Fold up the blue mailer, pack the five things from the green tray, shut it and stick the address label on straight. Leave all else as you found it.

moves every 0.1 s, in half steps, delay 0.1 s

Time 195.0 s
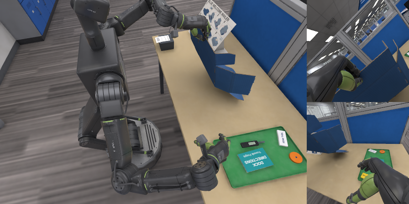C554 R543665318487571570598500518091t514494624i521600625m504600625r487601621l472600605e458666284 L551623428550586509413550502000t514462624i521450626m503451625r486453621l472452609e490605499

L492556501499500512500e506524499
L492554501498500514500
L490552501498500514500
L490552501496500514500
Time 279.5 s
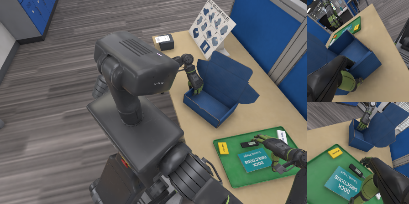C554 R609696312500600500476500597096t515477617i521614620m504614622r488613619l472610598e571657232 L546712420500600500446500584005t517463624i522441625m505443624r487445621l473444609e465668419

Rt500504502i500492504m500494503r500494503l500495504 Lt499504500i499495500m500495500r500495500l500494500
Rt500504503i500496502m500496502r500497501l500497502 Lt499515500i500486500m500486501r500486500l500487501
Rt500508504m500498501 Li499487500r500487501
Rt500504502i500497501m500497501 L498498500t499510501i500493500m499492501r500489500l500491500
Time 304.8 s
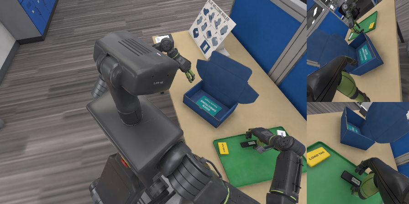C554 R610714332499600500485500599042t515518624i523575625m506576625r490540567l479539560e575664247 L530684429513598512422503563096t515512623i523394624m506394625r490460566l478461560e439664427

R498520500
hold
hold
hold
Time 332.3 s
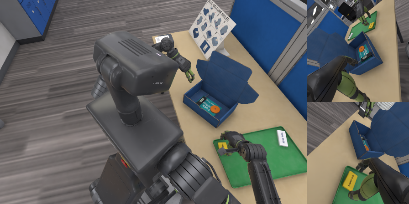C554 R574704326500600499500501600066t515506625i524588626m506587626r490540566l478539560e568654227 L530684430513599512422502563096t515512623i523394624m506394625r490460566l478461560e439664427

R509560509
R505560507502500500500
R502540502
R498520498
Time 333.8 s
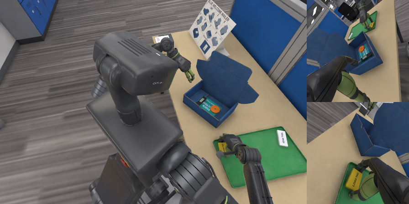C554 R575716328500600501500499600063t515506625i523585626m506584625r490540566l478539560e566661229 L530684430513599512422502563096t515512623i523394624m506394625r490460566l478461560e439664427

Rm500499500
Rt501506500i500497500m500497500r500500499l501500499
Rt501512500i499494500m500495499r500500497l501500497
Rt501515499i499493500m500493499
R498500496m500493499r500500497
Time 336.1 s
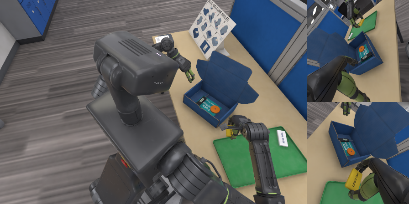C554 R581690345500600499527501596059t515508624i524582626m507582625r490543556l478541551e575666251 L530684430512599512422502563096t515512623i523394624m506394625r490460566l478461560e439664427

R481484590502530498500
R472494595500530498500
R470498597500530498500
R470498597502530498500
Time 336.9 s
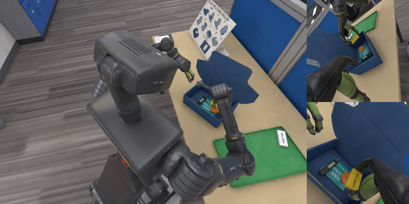C554 R570689388500600499567501574059t515508624i524582626m507582625r490543556l478541551e569674302 L529684430513599512422502563096t515512623i523394624m506394625r490460566l478461560e439664427

R480526566502520500500e483482560
R489554539502512500500e477506527
R494576515502506500500e478524499
R498586502
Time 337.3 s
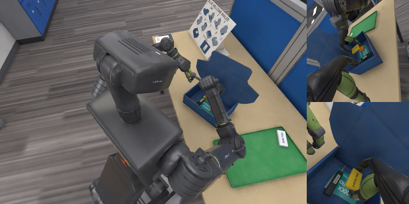C554 R567700399500600499575501566059t515508624i524582626m507582625r490543556l478541551e564673310 L529684430513599512422503563096t515512623i523394624m506394625r490460566l478461560e439664427

R500576496
R500556496
R498530496
hold
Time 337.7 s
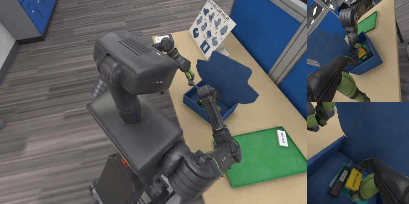C554 R568713398500600500575500566059t515508624i524582626m507582625r490543556l478541551e561678307 L529684430513599512422503563096t515512623i523394624m506394625r490460566l478461560e439664427

hold
R500498498
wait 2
R500498498
R500502498
R498508498
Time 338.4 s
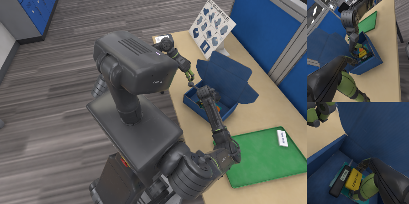C554 R568713398500600500575500566059t515508624i524582626m507582625r490543556l478541551e561678307 L529684430513599512422503563096t515512623i523394624m506394625r490460566l478461560e439664427

R498510498
R500508498
R500508498
R500498496
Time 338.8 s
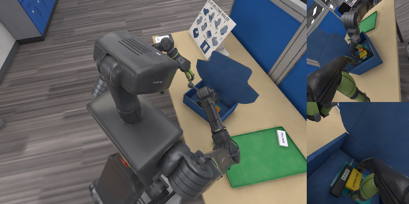C554 R567715399500600500575500566059t515508624i524582626m506582625r490543556l478541551e561679307 L529684430513599512422503563096t515512623i523394624m506394625r490460566l478461560e439664427

hold
R500498498
hold
hold
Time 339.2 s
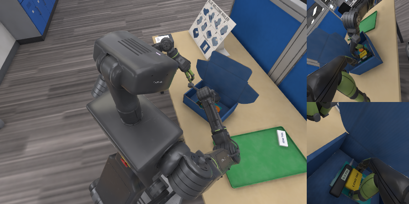C554 R567715398500600500575500566059t515508624i524582626m506582625r490543556l478541551e561679307 L529684430513599512422503563096t515512623i523394624m506394625r490460566l478461560e439664427

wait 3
Rt501512500i499495500m500494499 L500496496
R500490498t500504500i500498500m500498500
R500454498t500499500i500501500m500501500
R500414496t500497500i500503500m500503500
R503398494t500496500i500505500m500505500
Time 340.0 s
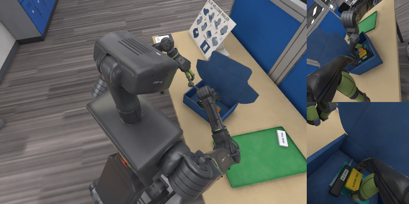C554 R568708398500600500575500566062t515506624i524583626m507583625r490543556l478541551e563676308 L530684430513599512422503563096t515512623i523394624m506394625r490460566l478461560e439664427

R508404487500502500500t500503500i500499500m500498500r500497510l501498508
R522432464498510500500t500510500i499495500m500494500r500497509l501498507e529472495
R539462440498520500500t501516500i499491500m500491499r500499504l500499503e544472467 L500498496
R553482424500524500500t500505500i500498500m500499500r500500503l500500503e543484447
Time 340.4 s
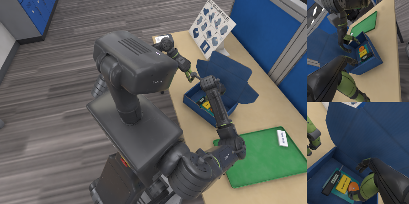C554 R571691393500600500579500562056t515511625i524582626m507581625r490540564l479539558e569670307 L529684430513599512422503563096t515512623i523394624m506394625r490460566l478461560e439664427

R559490414500526500500t500503500i500498500m500499500r500500502l500500502e532498437
R559494412500526502500t499496500i500502500m500503501r500500502l500500502e522502436
R559494414500528500500m500501500r500500501l500500501e520502436
R561494415500528500500
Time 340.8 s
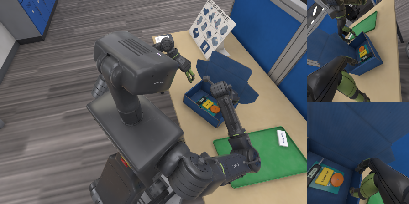C554 R584689375500600500589500545051t515514625i523580626m507580626r490540565l479539559e575670292 L530684430513599512422503563096t515512623i523394624m506394625r490460566l478461560e439664427

R560496417498526500500 L498498498
R566500423498526500500
R571506432500526500500
R577512443500526500500
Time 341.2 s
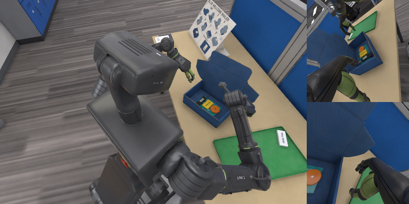C554 R598689358500600500597500526053t515513625i523581626m507581625r490540566l479539560e577670279 L530684430513599512422503563096t515512623i523394624m506394625r490460566l478461560e439664427

R583516449498528500500e508488467
R588522458500528500500
R593524465500526498500
R593526467500526498500
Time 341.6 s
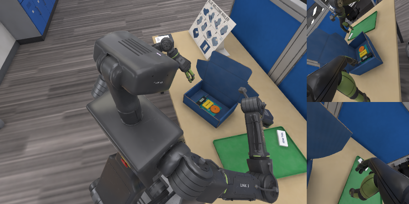C554 R616694348499600500600501506053t515513625i523581626m507581625r490540566l479539560e579668274 L530684430513599512422502563096t515512623i523394624m506394625r490460566l478461560e439664427

R595524467500526498500
R595524467500526498500
R592526469500526498500
R592526469500528498500
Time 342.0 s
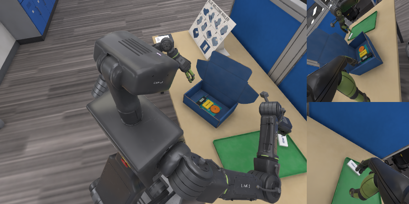C554 R637700340499600500599501486053t515513625i523581626m507581625r490540566l479539560e580666277 L530684430513599512422502563096t515512623i523394624m506394625r490460566l478461560e439664427

R586524470500526498500
R553512482500514498500
R515502494500504498500 L498498498500500498500
R498496500
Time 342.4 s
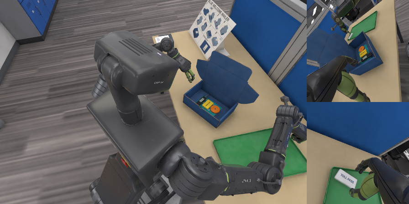C554 R652705335499600500596501472053t515513625i523581626m507581625r490540566l479539560e581664281 L530684430513599512422503563096t515512623i523394624m506394625r490460566l478461560e439664427

hold
hold
hold
R500498502
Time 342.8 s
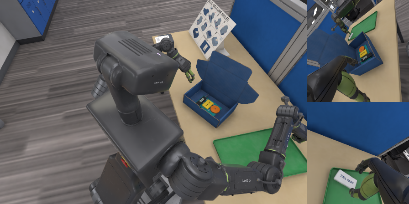C554 R652704336500600500596500472053t515513625i523581626m507581625r490540566l479539560e581664281 L530684430513598512422503563096t515512623i523394624m506394625r490460566l478461560e438664427

hold
hold
hold
hold
R498498500 L498498500
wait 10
R498530498
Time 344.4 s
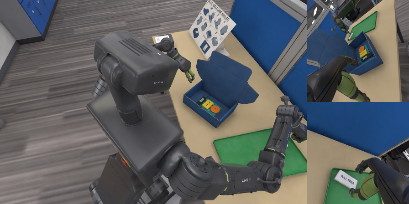C554 R652704336500600500596500472053t515513625i523581626m507581625r490540566l479539560e581664282 L530684430513598512422503563096t515512623i523394624m506394625r490460566l478461560e438664427

R496558498500498500500
R494560497
R498540498
R498520498
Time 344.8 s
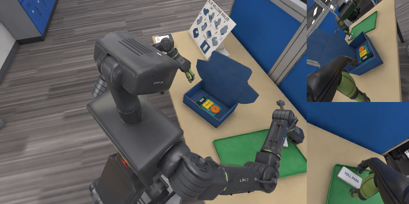C554 R652715336499600500596501472053t515513625i523581626m507581625r490540566l479539560e579667283 L530684430513598512422503563096t515512623i523394624m506394625r490460566l478461560e438664427

hold
R498498500
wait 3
Rt500505500i500495500m500495500
hold
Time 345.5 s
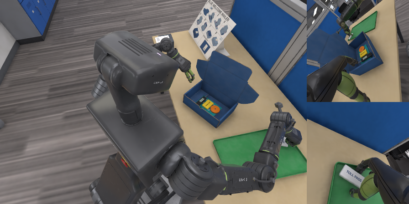C554 R652717336500600500596500472053t515513625i523581626m507581625r490540566l479539560e579668283 L530684430513598512422503563096t515512623i523394624m506394625r490460566l478461560e438664427

Ri500495500m500495500
Rt500505500i500494500m500495500
Ri500494500m500495500
Rt500505500i500494500m500495500
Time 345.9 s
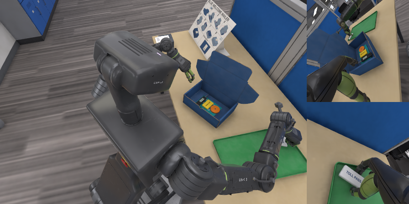C554 R652717336500600500596500472041t515518625i523574626m507574625r490540566l479539560e579668283 L530684430513598512422503563096t515512623i523394624m506394625r490460566l478461560e438664427

Rt500505500i500493500m500495500
Rt501500500i500499500m500495500
Rt501506499i500496499m500498499
Rt501512497i500494498m499497498r500500497l500500498
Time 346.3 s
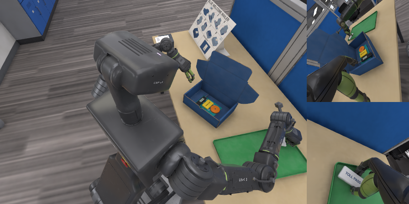C554 R652717336500600500596500472037t515518625i523570626m507570626r490540566l479539560e579668283 L530684430513598512422503563096t515512623i523394624m506394625r490460566l478461560e438664427

Rt501518497i499492498m499495498l501500497
Rt501516497r500500497
R498494498t501516497i499491498m500493498r500500497l501501497
R498488498r500500497
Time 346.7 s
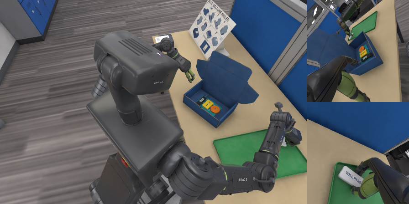C554 R652717336500600500596500472035t515520624i523570626m506570625r490540562l479540556e579668283 L530684430513598512422503563096t515512623i523394624m506394625r490460566l478461560e438664427

R500476498r500500497l500500498
R500464500r500500497l500500498
R498454500
R498448498r500501497l500501498
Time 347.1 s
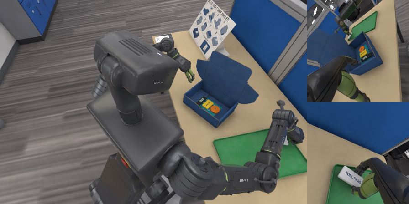C554 R652710336500600500596500472035t514520624i524570626m506570625r490540559l479540554e580666282 L530684430513598512422503563096t515512623i523394624m506394625r490460566l478461560e438664427

R498456498
R498474500
Rr499501499l500501498
R498498498
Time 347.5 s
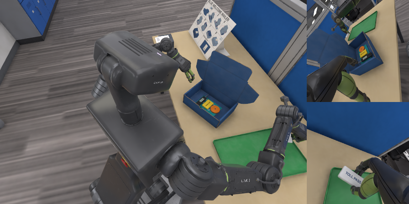C554 R652704336500600500596500472035t514520624i524570626m506570625r490541557l478541551e581664282 L530684430513598512422503563096t515512623i523394624m506394625r490460566l478461560e438664427

hold
Rt502515497r500502499
hold
R479492506500494500500
R442480517500482500500
R410470525500474500500e492514465
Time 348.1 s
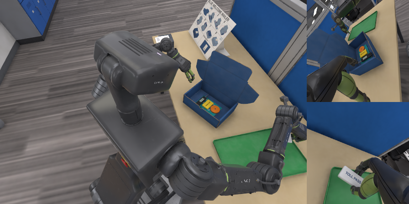C554 R649703337500600500597500476035t515520624i524570626m506570625r490543556l478542551e580666279 L530684430513598512422503563096t515512623i523394624m506394625r490460566l478461560e438664427

R400468528500472500500e494512469
R400468530500470500500e494510479
R399468532500470502500
R400468530500470502500
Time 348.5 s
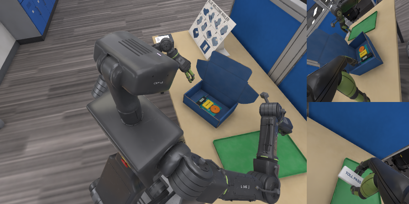C554 R628697344501600500600499498035t515520624i524570626m506570625r490543556l478542551e578668273 L530684430513598512422503563096t515512623i523394624m506394625r490460566l478461560e439664427

R400468530500470502500
R403470535500470502500
R408474541500470502500
R415480554500470502500
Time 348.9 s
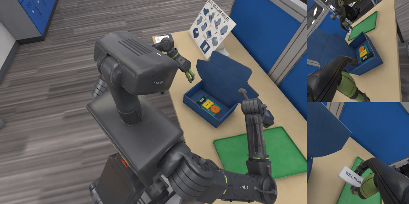C554 R607690351501600500598499520035t515520624i524570626m506570625r490543556l478542551e577671276 L530684430513598512422503563096t515512623i523394624m506394625r490460566l478461560e439664427

R426486566500470502500e496500552
R432494576500470500500e495498560
R436498583500470500500e490500567
R437500585500472500500e486500569
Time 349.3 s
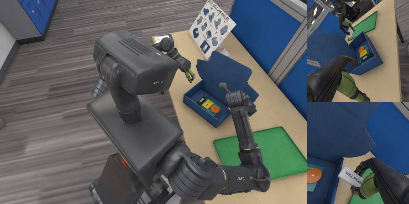C554 R591689367500600500591500542035t515520624i524570626m506570625r490543556l478542551e575671288 L530684430513598512422503563096t515512623i523394624m506394625r490460566l478461560e439664427

R439498585502472500500e484496569
R442502584502472500500
R447512576500472500500
R459532556500478500500
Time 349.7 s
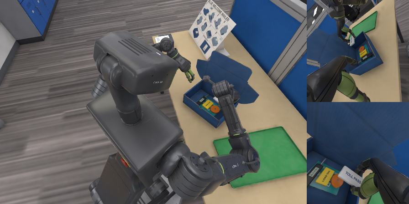C554 R578690386500600499580500560035t515520624i524570626m506570625r490543556l478542551e571670303 L530684430513598512422503563096t515512623i523394624m506394625r490460566l478461560e439664427

R479566526
R495584505
R500576496
R501550494502500500500
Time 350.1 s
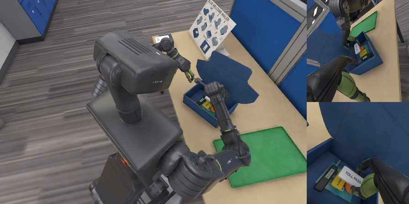C554 R574704392500600499576501565035t515520624i524570626m506570625r490543556l478542551e567676302 L530684430513598512422503563096t515512623i523394624m506394625r490460566l478461560e439664427

R500522496
R500504498
hold
hold
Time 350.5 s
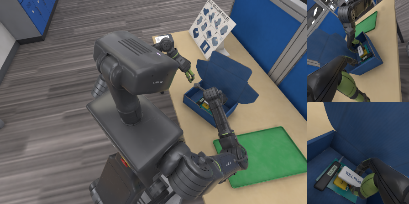C554 R574709392500600500576500565035t515520624i524570626m506570625r490543556l478542551e566677301 L530684430513598512422503563096t515512623i523394624m506394625r490460566l478461560e439664427

hold
hold
R501496494
hold
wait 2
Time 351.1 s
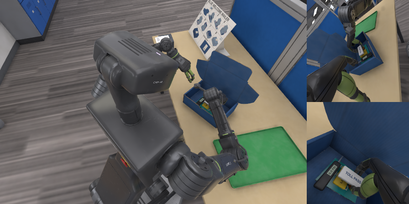C554 R574709391500600499576500565035t515520624i524570626m506570625r490543556l478542551e566677301 L530684430513598512422503563096t515512623i523394624m506394625r490460566l478461560e439664427

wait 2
R498500498
R498506498
R500510496
R500508496
R500508496
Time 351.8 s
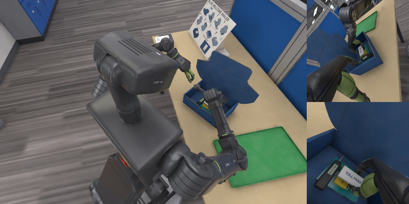C554 R574711391500600499576500565035t515520624i524570626m506570625r490543556l478542551e566678300 L530684430513598512422503563096t515512623i523394624m506394625r490460566l478461560e439664427

R500508498
R500508498e502498498
R498510498e502498498
R500498498e498502502
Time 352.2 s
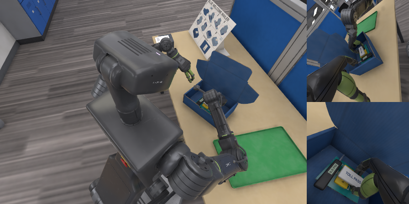C554 R574712391501600500576499565035t515519624i524569625m506570625r490543556l478542551e566678300 L529684430513598512422503563096t515512623i523394624m506394625r490460566l478461560e439664427

hold
R500498498
hold
hold
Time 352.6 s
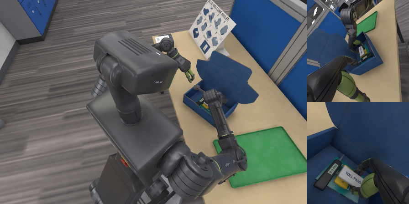C554 R574712391500600500576500565035t515519624i524570625m506570625r490543556l478542551e565678300 L530684430513598512422503563096t515512623i523394624m506394625r490460566l478461560e439664427

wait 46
Rt501509499i499495499m500496499
R498498498t500501500i500499500m500499500
Rt500498500i500502500m500502500
Rt500496500i500504500m500504500
Rt500496500i500505500m500505500
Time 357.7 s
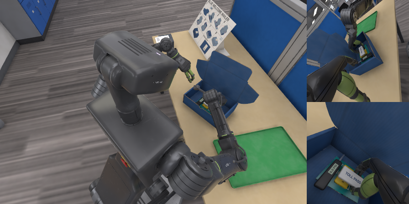C554 R574712391500600500576500565039t514517625i524571625m506572625r490543556l478542551e565678300 L530684430513598512422503563096t515512623i523394624m506394625r490460566l478461560e439664427

Rt500497500
Rt500500499
Rt500501500i500502500
R500480498
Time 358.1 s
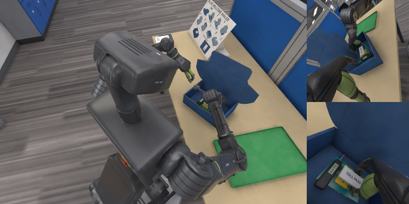C554 R574712391500600500576500565045t514515624i524575625m507575625r490543556l478542551e565678300 L530684430513598512422503563096t515512623i523394624m506394625r490460566l478461560e439664427

R500442496
R500410496t500501500i500501500m500501500r500498504l500499503
R500402498
R500420498m500501500r500498507l501498506
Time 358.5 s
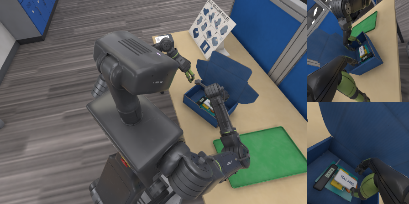C554 R574696391500600500576500565045t514516624i524576625m507576625r490542559l478541553e568673304 L530684430513598512422503563096t515512623i523394624m506394625r490460566l478461560e439664427

R500458498r500500504l500499503
Rt500501500r500500504
Rr500500502l500500502
Rr500500502
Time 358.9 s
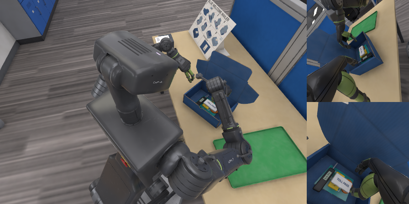C554 R574691391500600500575500566045t515516624i524577625m507576625r490541564l478540557e569671305 L530684430513598512422503563096t515512623i523394624m506394625r490460566l478461560e439664427

Rr500500502
Rl501500502
Rr500499501 B499500500
Rr500499501 B490501500
B476502500
